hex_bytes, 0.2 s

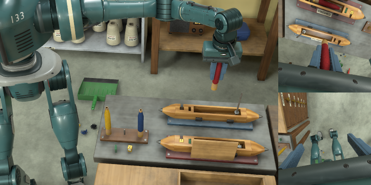R -426 761 668, 0 100 0, -98 0 -20, 110. L 248 848 923, -1 100 1, -100 -1 3, 18. Base. Camera 1083, 0 71 71, 100 0 0

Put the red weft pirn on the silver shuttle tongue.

8008008008008008000007815D27EF80F80E845FFF800800800
